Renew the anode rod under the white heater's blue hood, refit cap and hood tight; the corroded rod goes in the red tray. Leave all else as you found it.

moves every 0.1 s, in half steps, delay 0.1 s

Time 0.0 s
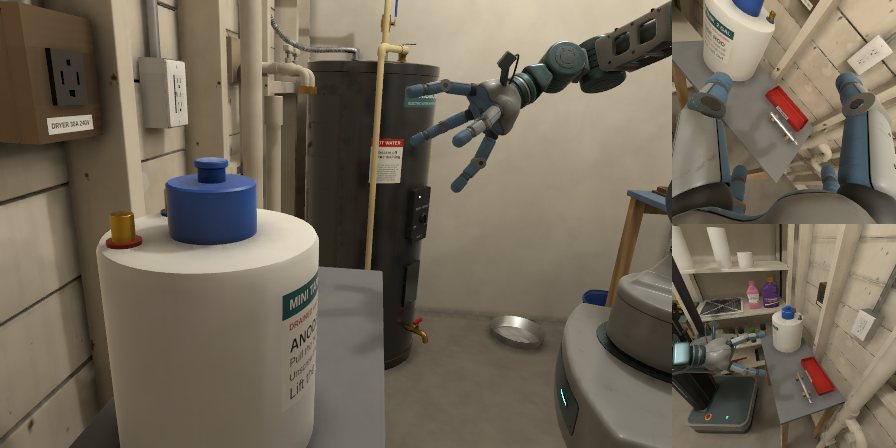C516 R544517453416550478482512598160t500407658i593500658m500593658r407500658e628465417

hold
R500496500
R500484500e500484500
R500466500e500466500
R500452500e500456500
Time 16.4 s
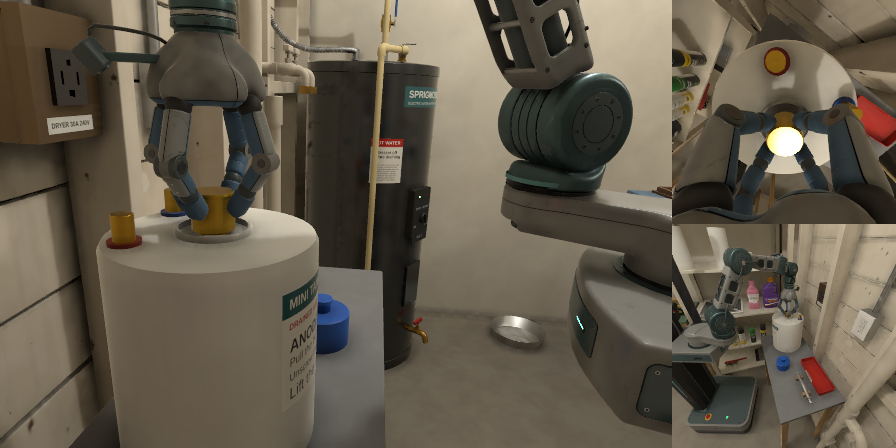C516 R467526367500600500521499598036t500473655i528500656m500529656r473500656e535448385

R498498500498392500500
R498498500498392500500
R498498500498392500500
R496498501500392500500
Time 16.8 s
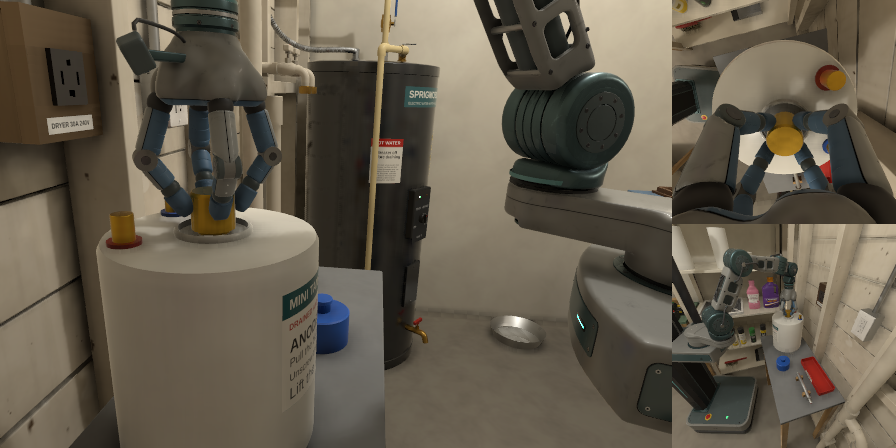C516 R467526367500600500446500584036t500473655i528500656m500529656r473500656e535449387

R496498499500392500500
R496498499500392500500
R496498499500392498500
R496498499500392498500e497512505
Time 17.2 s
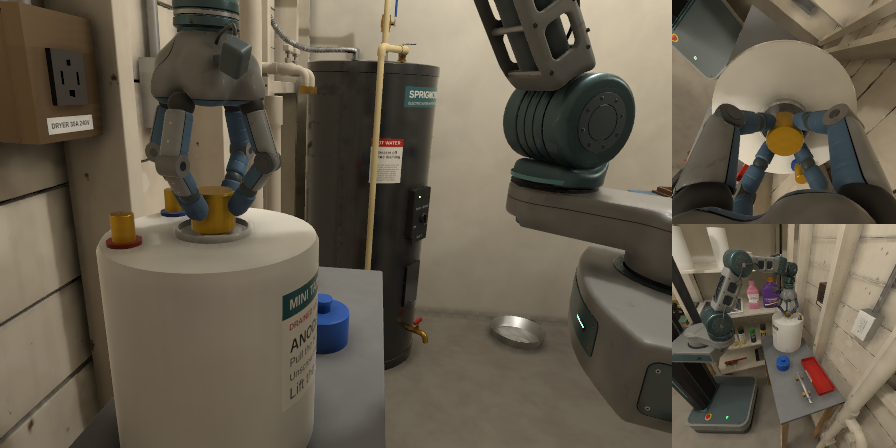C516 R467526367500600500402499521036t500473655i528500656m500529656r473500656e535449387

R496498499500390500500
R498498498500390500500
R497498496500392500500
R497498496500392500500
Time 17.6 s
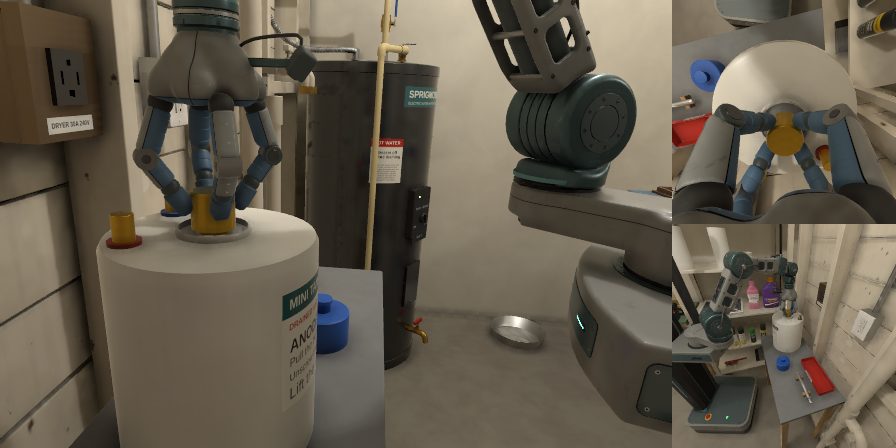C516 R467526367500600500416500446036t500473655i528500656m500529656r473500656e535451388

R497498496500392500500
R497498496502392500500
R499498496502392500500
R499498496500392500500e498508502
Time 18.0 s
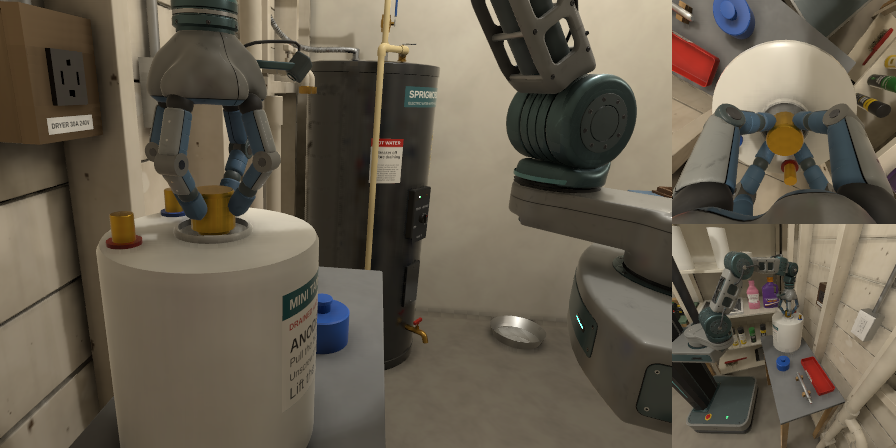C516 R466526367500600500479500402036t500473655i528500656m500529656r473500656e535451389

R499498496500392500500
R499498496500390500500
R499500496502392502500
R502500498500392502500
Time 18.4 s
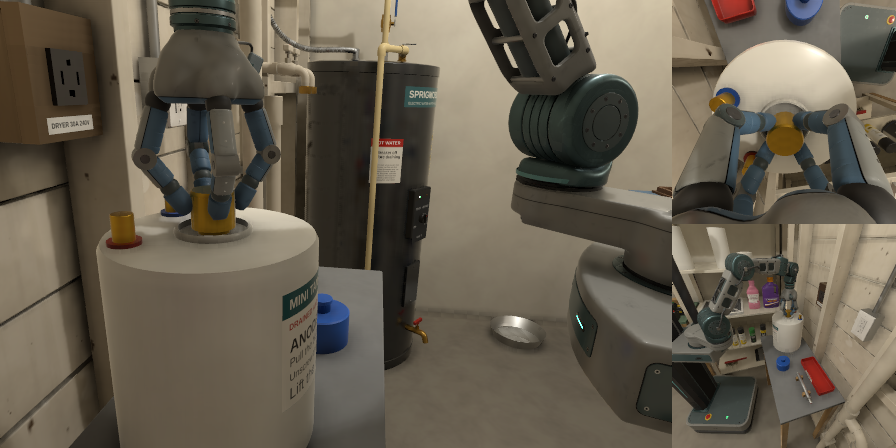C516 R466526367501600499554499416036t500473655i528500656m500529656r473500656e534453389

R502498498500392500500
R500500498500392500500
R502500498500392502500
R502500498500414502500
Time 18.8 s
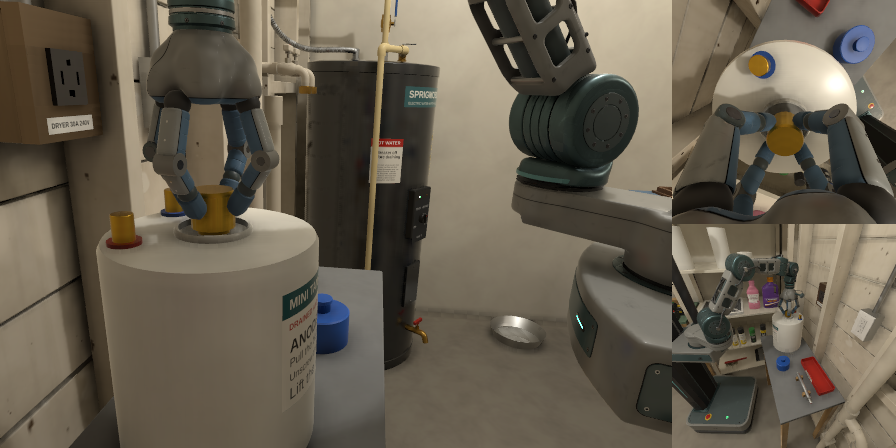C516 R466526367501600500598499479036t500473655i528500656m500529656r473500656e534453389

R500500498500456500500
hold
Rt500537475r554499450
hold
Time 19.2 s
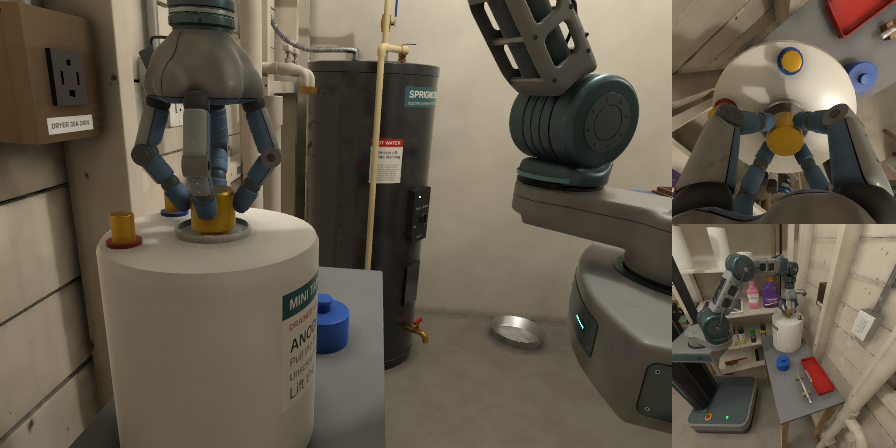C516 R466526367501600500600499508036t500473655i528500656m500529656r473500656e534453389

R500500500500500502500t500529483i454499466m500454467r546499466
Rt500511496i482500492m500482492r518500492
Rt500499500i501500500m500501500r499500500
R500500500t500497500i503500500m500503500r497500500
Rt500496500i504500500m500504500r496500500
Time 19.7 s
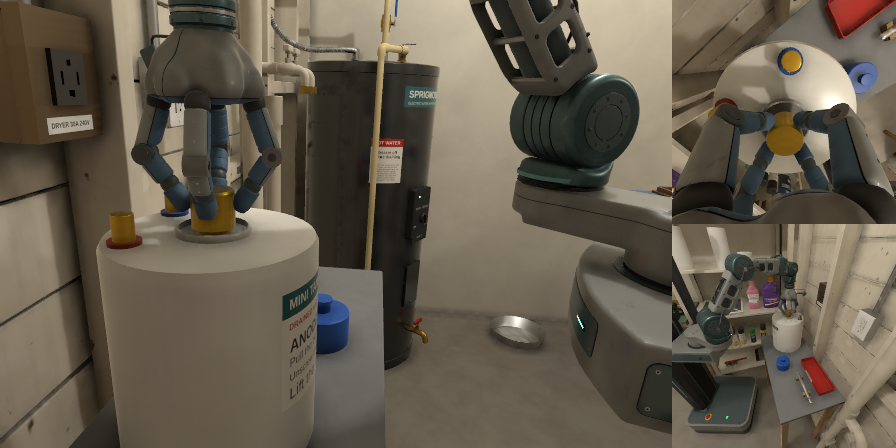C516 R466526367500600500600500508039t500472656i530500657m500530657r472500657e535453389

hold
hold
Rt500497500i502500500m500502500r496500500
R500500500500508500500t500497501i502500500m500502500
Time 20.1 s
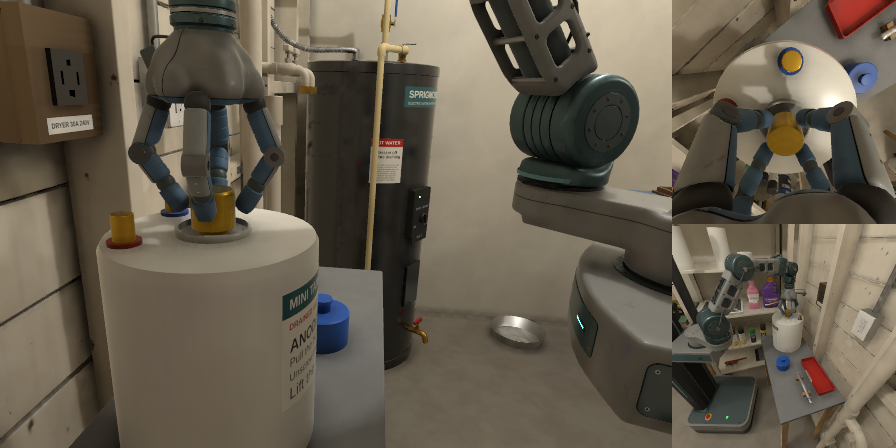C516 R466526367500600500600500508047t500468656i534500657m500534657r468500657e535453389

R500500500500544500500t500497501i502500500e500506502
R500500500500586500500t500498502i502500501m500502501r498500501
R500500502500606500500t500498501
R500500500500610500500
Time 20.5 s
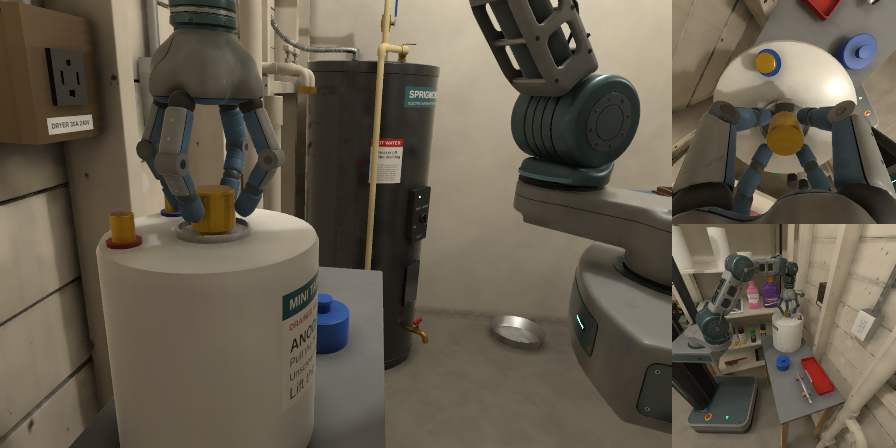C516 R466526367500600500595500467053t500464658i536500657m500536657r464500657e535454389

R500500500500612500500
R500498500500612500500
R500500500500610500500
R500500500500610500500
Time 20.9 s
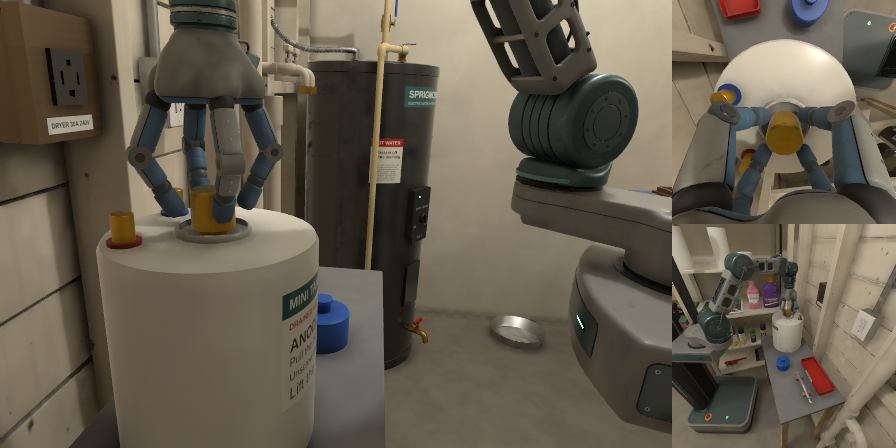C516 R466526367500600500542500409055t500463658i537500658m500537658r463500658e535452388

R500500500500610500500
R500500500500610500500e502502502
R500500500500610500500
R502500500500610500500
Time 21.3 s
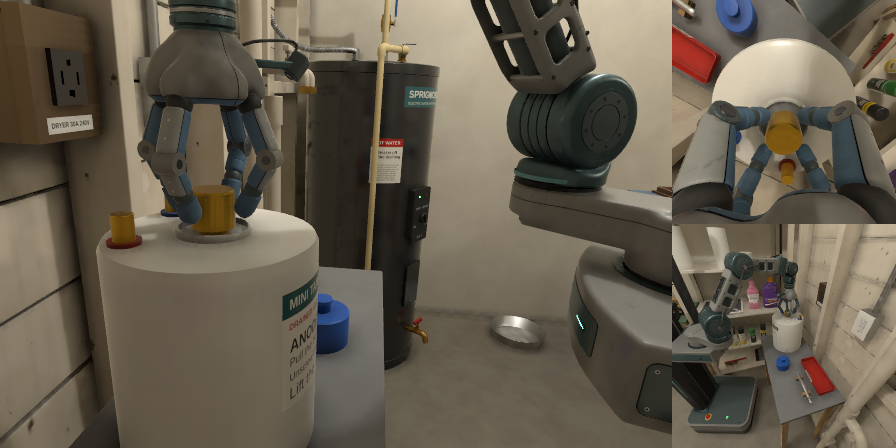C516 R466526367500600500464500407055t500463658i537500658m500537658r463500658e535452388

R500500500500612500500
R500500500500612500500
R500500500498610500500
R500498502498610500500
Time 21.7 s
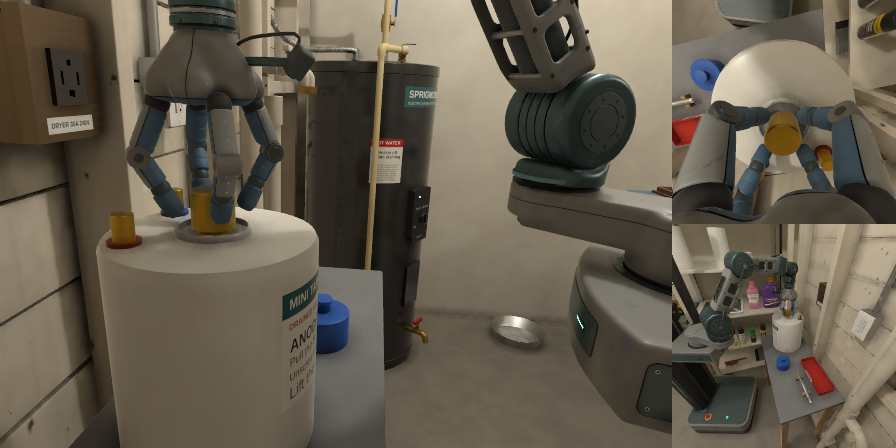C516 R466526367500600500407500462055t500463658i537500658m500537658r463500658e535451388

R500498500500610500500
R500500500500610500500e500500500
R500500500500610500500
R500500502500612500500
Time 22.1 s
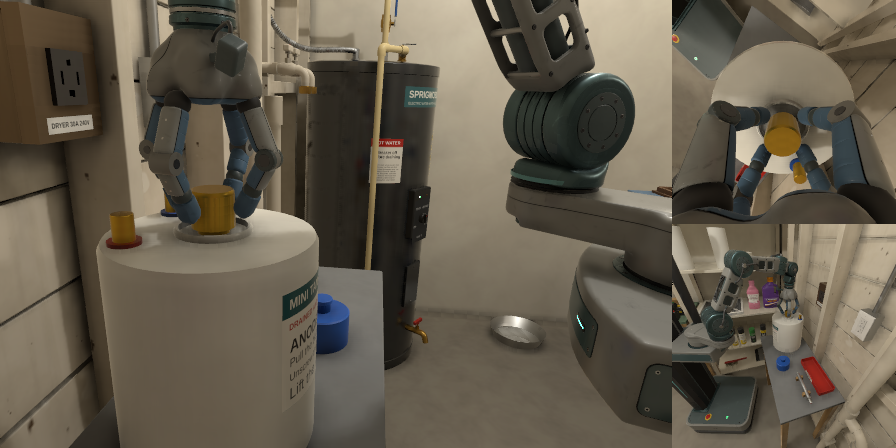C516 R466526367500600500408500540055t500463658i537500658m500537658r463500658e535450387

R500500500500612500500
R500500498500602500500
R500500502500566500500
R500500500
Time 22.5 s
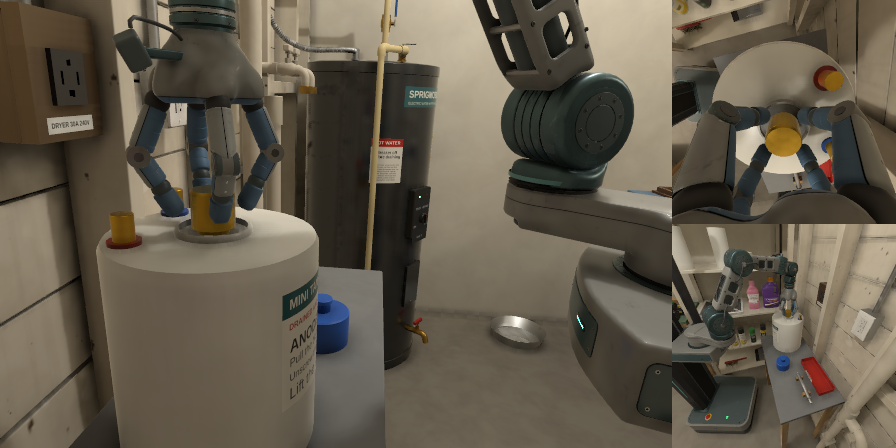C516 R466526367500600500461500592055t500463658i537500658m500537658r463500658e535449387

hold
hold
hold
Rt500506500i494500500m500494500r506500500
hold
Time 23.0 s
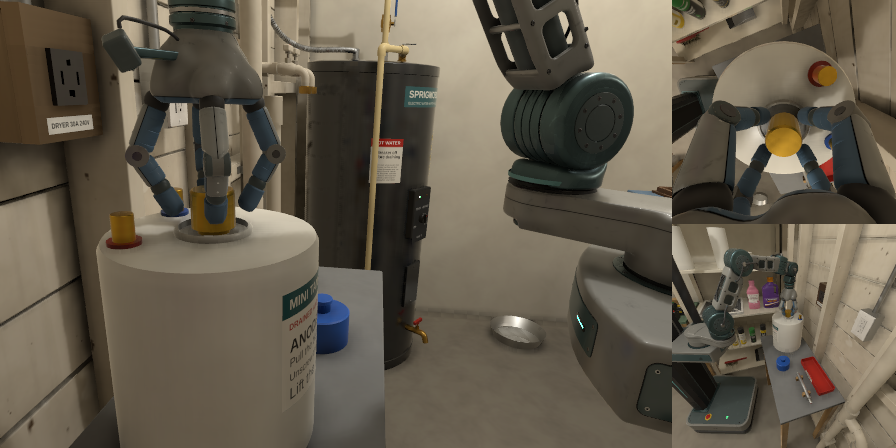C516 R466526367500600500465500594054t500464658i537500658m500537658r464500658e535449386

Rt500506500i494500500m500494500r506500500
Rt500506500i494500500m500494500r506500500
Rt500506500i494500500m500497500r500500499
Rt500502499i499500499m500498499r502500499
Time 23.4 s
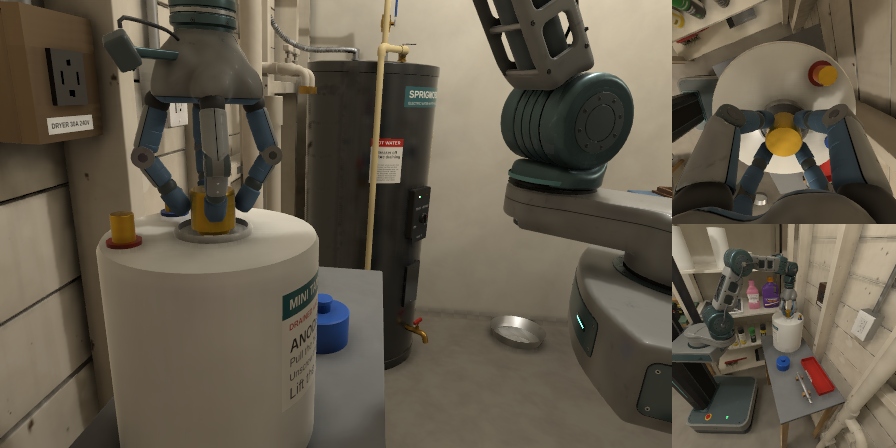C516 R466526367500600500465500594041t500471658i530500658m500531658r469500658e535449387

Rt500518491i474500487m500472486r528500486
Rt500530482i457500471m500455470r546500471
R500498502500476500500t500532481i455500468m500453467r548500468
R500498502500434500500
R500498502500402500500i456500469m500454468
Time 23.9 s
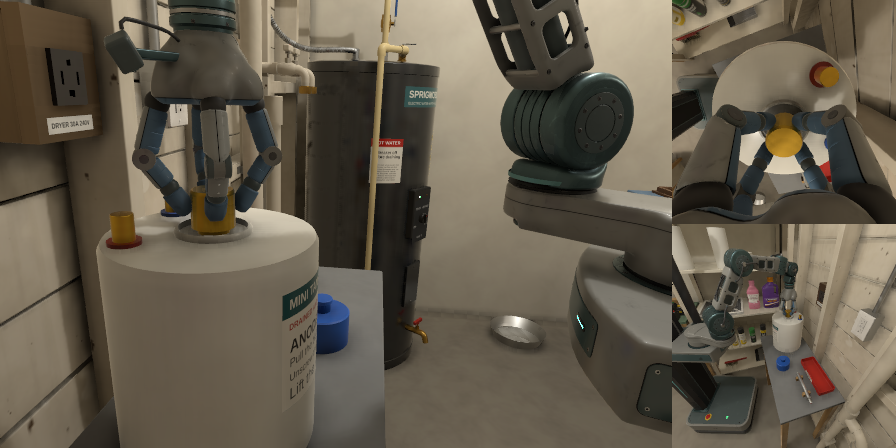C516 R466526367500600500459500591037t500473657i527500657m500529657r471500657e535449386

R498498500498390500500t500534478i452500463m500449462r551500462
R498498500498388500500t500538474i448500456m500446455r554500455e499510508
R498498500500388500500t500541470i445500449m500443448r557500448
R498498500500388500500t500541471
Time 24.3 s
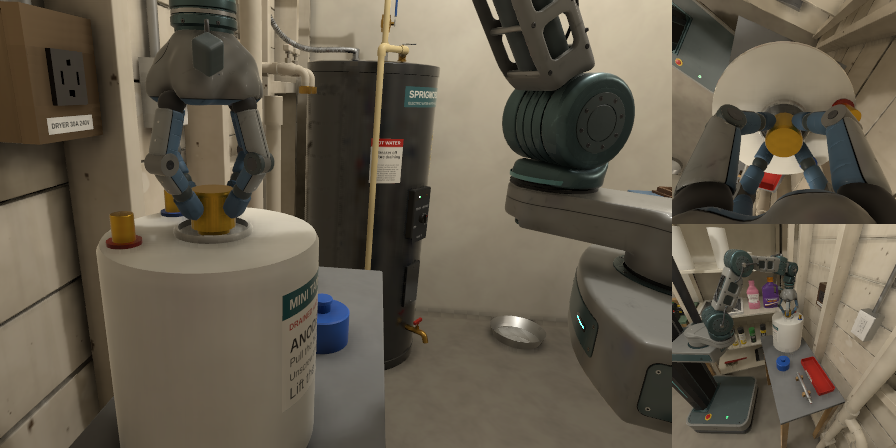C516 R467526367500600500408500539037t500473657i527500657m500529657r471500657e535450387

R498498500500386500500
R496498501498386500500
R496498501498388500500
R496498499500388500500
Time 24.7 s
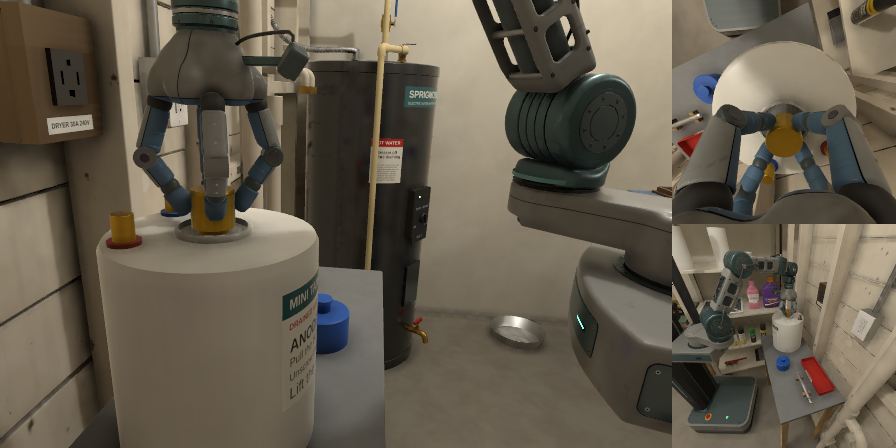C516 R467526367500600500408500460037t500473656i527500657m500529657r471500657e535451388

R496498499500388500500
R496498499500388500500e498510502
R496498499500388500500
R495498497500386500500
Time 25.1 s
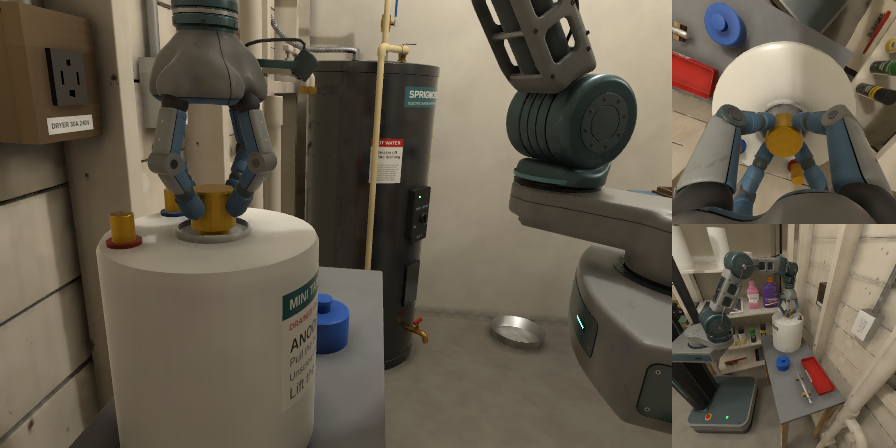C516 R467526367500600500465500406037t500473656i527500657m500529657r471500657e535452388

R497498496500386500500
R497498496500388500500
R497498496500388500500
R497498496500386500500
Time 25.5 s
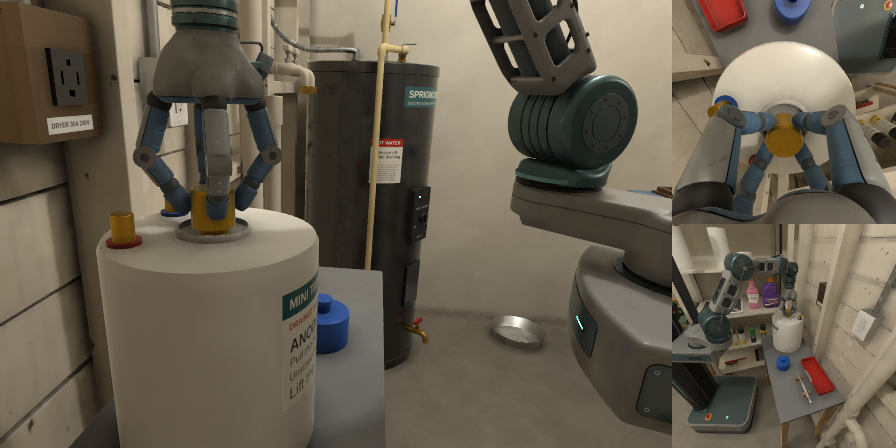C516 R467526367500600500544500410037t500473656i527500657m500529657r471500657e535452389

R499498496500386502500
R499498496500386502500e502508502
R499498496500388500500
R499498496500412500500
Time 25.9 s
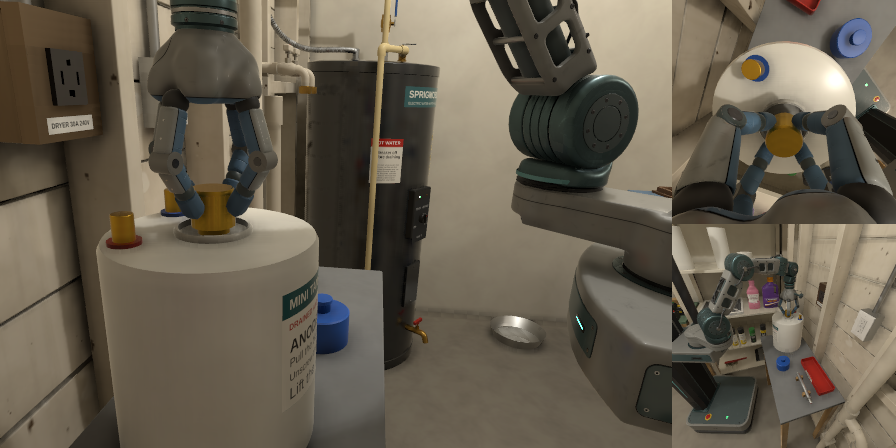C516 R466526367500600500596500471037t500473656i527500657m500529657r471500657e535453389

R501498496500454500500
hold
hold
hold
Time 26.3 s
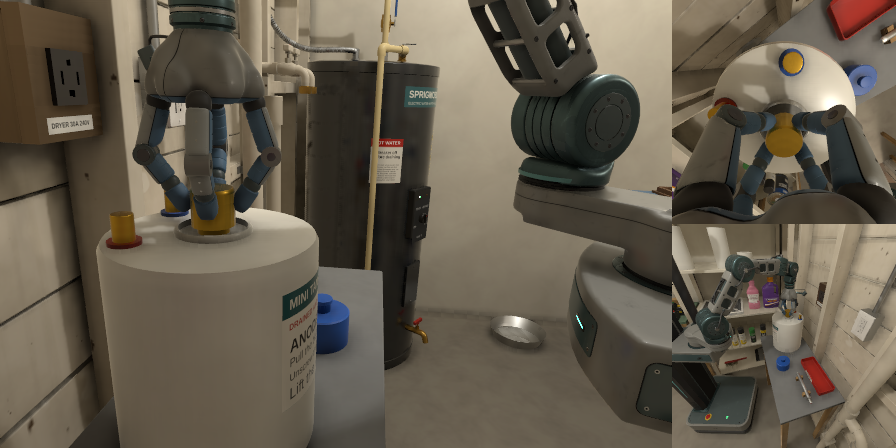C516 R466525367500600500599500511037t500473656i527500657m500529657r471500657e534454389

Rt500523488i466500480m500464479r535500480
Rt500501500i499500500m500501500r499500500
Rt500498500i502500500m500502500r498500500
Rt500496500i504500500m500504500r496500500
Rt500494500i507500500m500506500r494500500
R500500498t500493500i507500500m500506500
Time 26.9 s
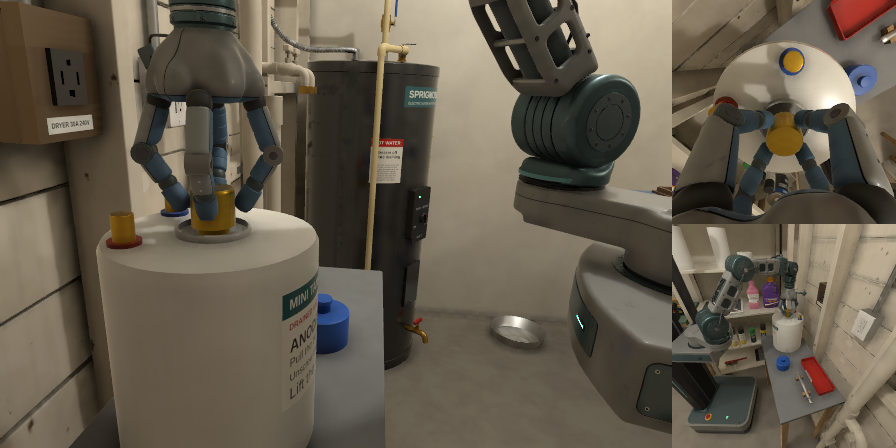C516 R466525367500600500599500511045t500469657i532500657m500533657r468500657e535454389

Rm500503500r497500500
Rt500498500i502500500
R500500502500524500500
R500500502500568500500
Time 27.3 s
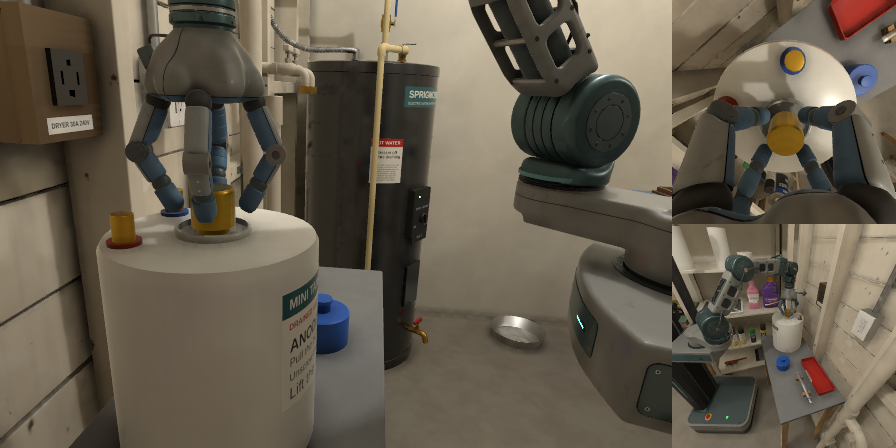C516 R466525367500600500600500509055t500463657i537500658m500537658r464500657e534454389

R500500500500598500500
R500500500500608500500
R500498500500610500500
R500498500500612500500e500502500
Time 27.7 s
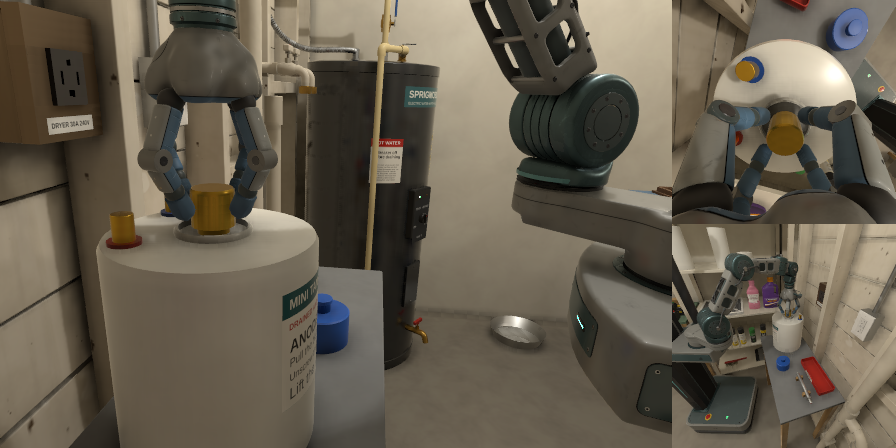C516 R466525367500600500582500443055t500463657i537500658m500537658r464500657e535453389

R500500500500612500500
R502500500500610500500
R500500500500610500500
R500500500500610500500
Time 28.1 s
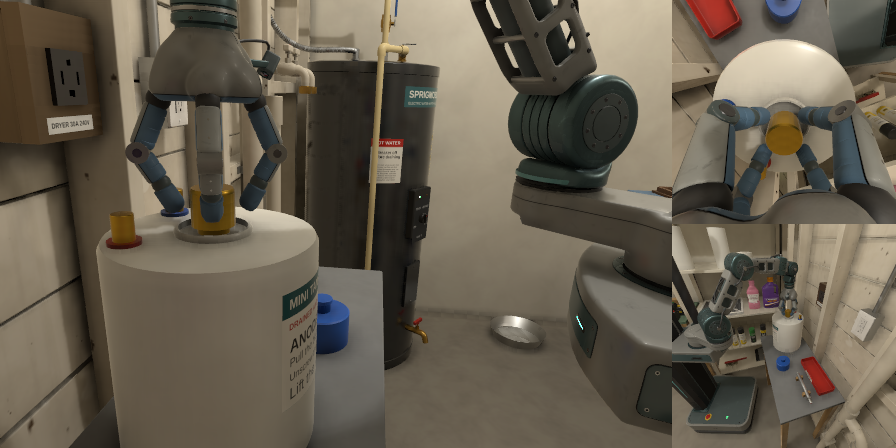C516 R466525367500600500516500401055t500463657i537500658m500537658r464500657e535452389

R500500500500610500500
R500500500500610498500
R500498500500610498500e496502501
R500500500500610500500
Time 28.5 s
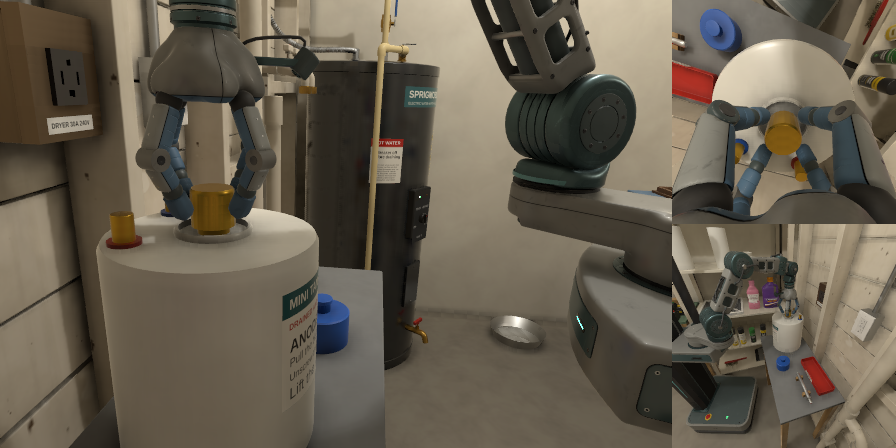C516 R466525367500600500440500420055t500463657i537500658m500537658r464500657e535451388

R500500502500610500500
R500500500500610500500
R500500500500612500500
R500498500500612500500
